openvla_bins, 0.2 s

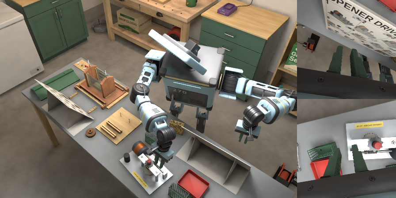R 53 340 1331, -15 81 56, -75 -46 47, 24. L 496 216 1340, 2 69 72, -90 -30 32, 17. Base. Camera 1440, -3 -70 -72

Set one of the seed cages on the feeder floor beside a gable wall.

128 128 128 128 128 128 55 128 128 128 128 128 128 40 132 143 131
